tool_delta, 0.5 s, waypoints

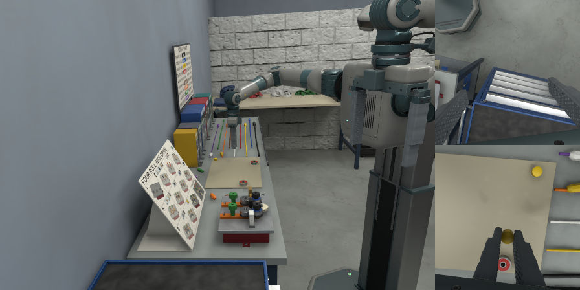R 59 570 1623, -1 100 0, 16 0 99, 19. L 316 234 604, 0 100 0, 31 0 -95, 128. Base. Camera 684, -2 33 94, 100 5 0

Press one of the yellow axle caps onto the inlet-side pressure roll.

R464296474500499500481 L499501501500500500500 B500500500
